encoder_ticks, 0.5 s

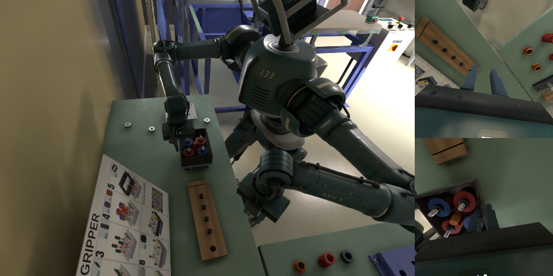R joints 89 15 -96 98 -91 84 7, 406 6 91, -1 1 -100, 97 -25 -2, 13. L joints 124 89 -114 127 97 -98 61, 322 371 181, 0 0 -100, -39 92 0, 29. Torso joints 361. Base. Camera 554 527 728, -31 -61 -73, -91 41 4
3061,2218,960,3164,1014,3004,2132,13,3462,3057,756,3488,3149,932,2746,29,361,0,0,2048

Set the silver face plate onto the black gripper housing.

3080,2220,977,3167,1037,3023,2131,12,3462,3057,756,3488,3149,932,2746,29,361,0,0,2048
